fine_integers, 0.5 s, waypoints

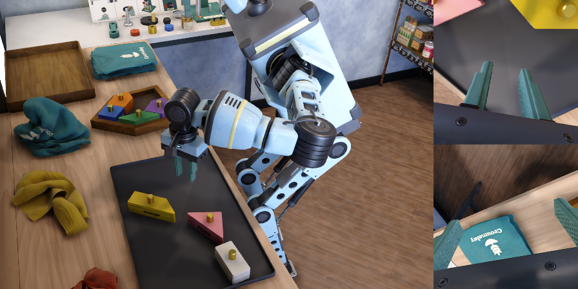R 324 -286 261, 0 0 -100, 0 100 0, 110. L 416 465 107, 0 -1 -100, 75 -66 0, 31. Base. Camera 495 1389 909, -14 -78 -61, -99 17 1
32410,-28575,26091,0,31410,12,11000,41603,46469,10679,28543,13002,-23,3141,0,0,0

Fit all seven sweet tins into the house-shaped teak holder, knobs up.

32410,-28581,26091,3,31411,-5,11000,34975,66005,10440,29206,11388,-38,3141,10,1,0
